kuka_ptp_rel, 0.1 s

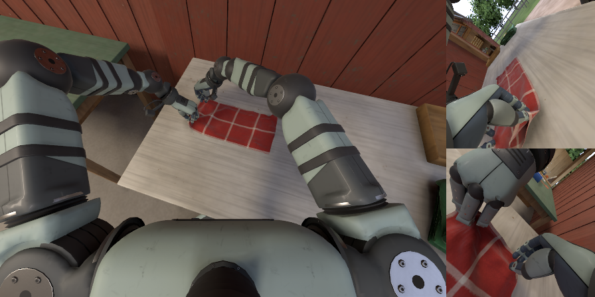R joints 98 -12 28 41 -1 -35 -51, 623 82 837, -3 -4 -100, 45 89 -5, 6, tips 12 32 105, 18 50 106, 3 50 106, -11 49 103. L joints 114 19 15 82 -22 -43 -93, 515 129 838, 0 -4 -100, 15 99 -4, 0, tips 12 -35 105, 16 -43 106, 3 -43 106, -11 -39 102. Torso joints 689. Base. Head 0 64. Camera 118 1 1401, 44 0 -90, 0 -100 0

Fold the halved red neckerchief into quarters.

R: PTP_REL {A1 -0.85, A2 -0.66, A3 -0.18, A4 -2.01, A5 0.14, A6 -1.51, A7 0.00}
R: GRIP(41.4)
R: SET_thumb({thumb_x 0.0, thumb_y -1.6, thumb_z 0.2})
R: SET_middle({middle_x -0.4, middle_y -1.9, middle_z -1.3})
L: GRIP(0.1)
